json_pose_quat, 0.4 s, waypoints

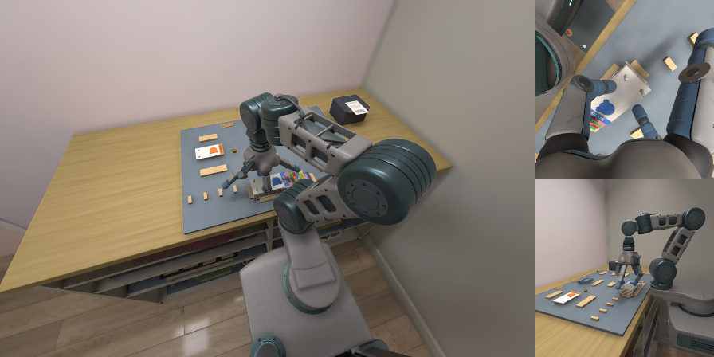R 378 51 1032, 0 0 -100, 100 -2 0, 46, tips 0 -32 158, 124 0 138, 0 33 158, -124 0 138. Base. Head -17 53. Camera 11 142 1544, 58 -17 -80, -29 -96 0
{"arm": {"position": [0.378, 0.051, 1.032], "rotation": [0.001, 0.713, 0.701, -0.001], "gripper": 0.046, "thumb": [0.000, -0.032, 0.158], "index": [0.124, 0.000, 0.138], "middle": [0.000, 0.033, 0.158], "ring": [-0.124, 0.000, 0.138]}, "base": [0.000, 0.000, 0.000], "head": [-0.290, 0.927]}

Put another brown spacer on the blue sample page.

{"arm": {"position": [0.471, 0.032, 1.038], "rotation": [0.005, 0.585, 0.811, -0.010], "gripper": 0.033, "thumb": [0.000, -0.025, 0.157], "middle": [0.000, 0.025, 0.157], "ring": [-0.123, 0.000, 0.138]}}
